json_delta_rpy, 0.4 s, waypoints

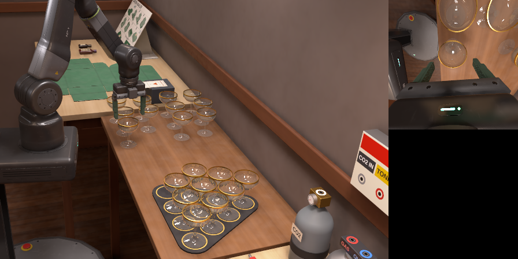R 363 137 142, 0 -1 -100, 95 30 0, 96. Base. Camera 288 -1489 908, 18 87 -45, 98 -17 6

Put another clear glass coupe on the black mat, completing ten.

{"arm": {"position": {"x": -3.9, "y": 9.9, "z": -11.1}, "rotation": {"roll": 0.5, "pitch": 0.4, "yaw": 0.3}}, "base": {"forward": 0.0, "left": 0.1, "turn_left": 0.0}}
